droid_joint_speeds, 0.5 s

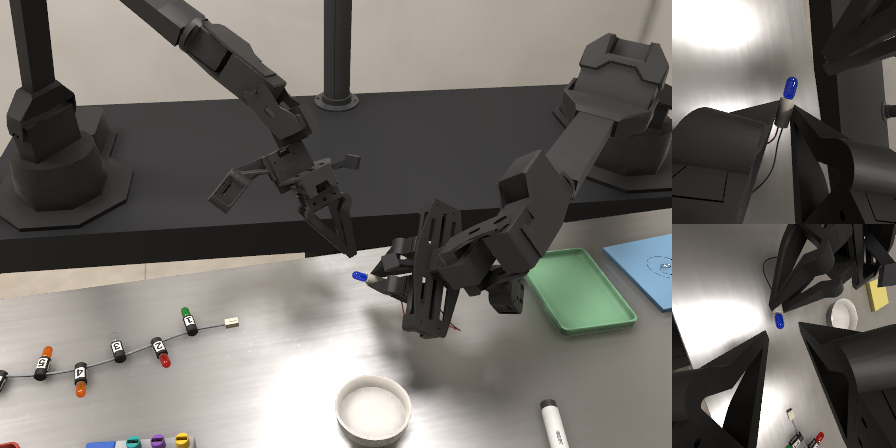R joints 57 13 105 -22 27 151, 365 -62 86, 46 40 -79, 84 9 53, 30. L joints 42 58 38 47 90 120, 386 -20 46, -54 -49 -68, -84 29 46, 12. Camera 927 -143 559, -78 10 -61, 12 99 1

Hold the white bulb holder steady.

[-0.01, 0.03, 0.02, -0.08, -0.11, 0.10, 0.55, 0.00, 0.00, 0.00, 0.00, 0.00, 0.00, 0.97]
